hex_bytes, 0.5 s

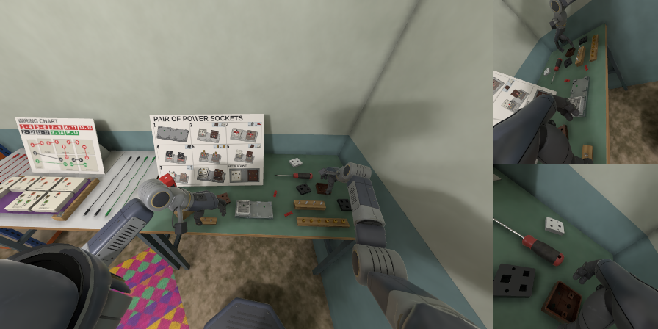R 394 645 516, 0 100 0, 13 0 99, 76, tips 15 2 125, 24 92 125, 6 93 125, -10 40 66, -21 39 60. L -129 559 294, 0 100 0, -86 0 -51, 71, tips 15 -4 124, 24 -90 125, 6 -89 125, -10 -40 66, -21 -39 60. Base. Camera 693, 0 70 71, 100 0 0

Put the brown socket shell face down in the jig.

7FC8069448047FF813354800800800800800800800800800800800800800800800800800800800800800449800800800800800800800800800800800800800800800800800800
